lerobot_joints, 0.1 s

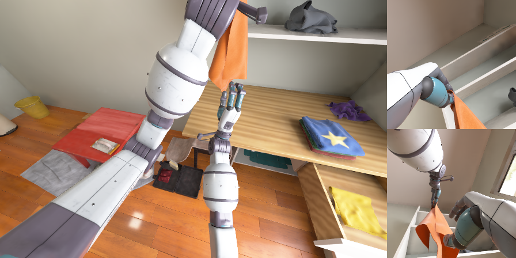R joints 35 -13 0 105 2 47 2, 713 -147 1077, 86 -8 51, -51 -26 82, 50, tips 22 23 153, 30 93 155, 6 93 155. L joints 85 -1 -32 113 -11 -56 30, 796 -136 1385, 91 -33 -27, -25 9 -96, 0, tips 24 -50 154, 25 -68 155, 6 -56 152. Torso joints 401. Base. Head 0 46. Camera 228 0 1353, 69 0 -72, 0 -100 0
{"right_j1.pos": 35.4, "right_j2.pos": -13.1, "right_j3.pos": -0.4, "right_j4.pos": 105.4, "right_j5.pos": 1.9, "right_j6.pos": 47.4, "right_j7.pos": 1.5, "right_grip.pos": 42, "right_thumb_x.pos": 21.5, "right_thumb_y.pos": 22.9, "right_thumb_z.pos": 153.3, "right_index_x.pos": 30.0, "right_index_y.pos": 92.8, "right_index_z.pos": 154.9, "right_middle_x.pos": 5.7, "right_middle_y.pos": 93.4, "right_middle_z.pos": 154.7, "left_j1.pos": 85.4, "left_j2.pos": -0.9, "left_j3.pos": -31.8, "left_j4.pos": 113.2, "left_j5.pos": -11.3, "left_j6.pos": -55.5, "left_j7.pos": 30.3, "left_grip.pos": 0, "left_thumb_x.pos": 23.5, "left_thumb_y.pos": -50.2, "left_thumb_z.pos": 154.3, "left_index_x.pos": 24.6, "left_index_y.pos": -68.0, "left_index_z.pos": 155.5, "left_middle_x.pos": 5.6, "left_middle_y.pos": -56.2, "left_middle_z.pos": 152.5, "t1.pos": 401.4, "forward.pos": 0.0, "left.pos": 0.0, "turn_left.pos": 0.0, "pan.pos": 0.0, "tilt.pos": 46.1}

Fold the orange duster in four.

{"right_j1.pos": 35.3, "right_j2.pos": -13.1, "right_j3.pos": -0.4, "right_j4.pos": 105.5, "right_j5.pos": 1.9, "right_j6.pos": 47.2, "right_j7.pos": 1.6, "right_grip.pos": 42, "right_thumb_x.pos": 21.8, "right_thumb_y.pos": 23.2, "right_thumb_z.pos": 153.4, "right_index_x.pos": 30.0, "right_index_y.pos": 93.0, "right_index_z.pos": 154.9, "right_middle_x.pos": 5.7, "right_middle_y.pos": 93.6, "right_middle_z.pos": 154.8, "left_j1.pos": 85.4, "left_j2.pos": -0.9, "left_j3.pos": -31.8, "left_j4.pos": 113.2, "left_j5.pos": -11.3, "left_j6.pos": -55.5, "left_j7.pos": 30.3, "left_grip.pos": 0, "left_thumb_x.pos": 24.6, "left_thumb_y.pos": -83.1, "left_thumb_z.pos": 139.8, "left_index_x.pos": 29.0, "left_index_y.pos": -44.0, "left_index_z.pos": 145.5, "left_middle_x.pos": 6.8, "left_middle_y.pos": -50.7, "left_middle_z.pos": 148.7, "t1.pos": 401.3, "forward.pos": 0.1, "left.pos": 0.2, "turn_left.pos": 0.0, "pan.pos": 0.0, "tilt.pos": 46.1}
